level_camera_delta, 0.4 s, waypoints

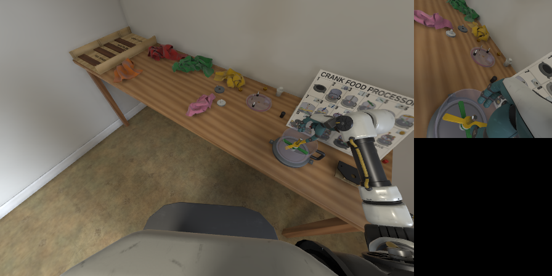R 414 541 388, -15 99 -3, -13 2 99, 39, tips 15 19 125, 23 73 126, 7 74 125, -10 40 66, -21 39 60. Base. Head 4 56. Camera 687, 0 83 56, 100 0 0

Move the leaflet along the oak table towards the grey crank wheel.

R500500500500500500495t500503500i500499500m499499500r500500501l501500500 B546491495
